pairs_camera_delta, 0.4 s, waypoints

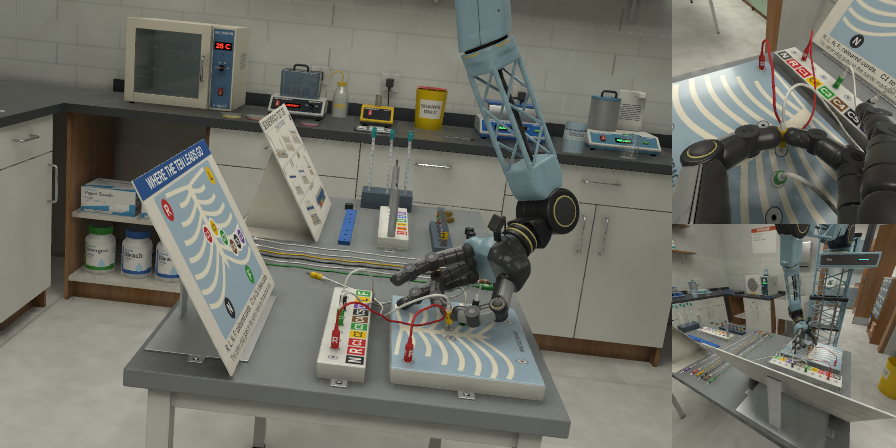R 181 143 1352, -68 59 -42, -70 -36 62, 2, tips 0 -15 159, 30 94 176, 0 10 162, -30 94 176. Camera 1298, 9 -97 -24

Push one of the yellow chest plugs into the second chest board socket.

position x=+10 y=+1 z=+13 rotation rx=+0.1 ry=+0.4 rz=-0.1 grip=-2 thumb thumb_x=+0 thumb_y=+19 thumb_z=-12 index index_x=+0 index_y=+0 index_z=+0 middle middle_x=+0 middle_y=-29 middle_z=-22
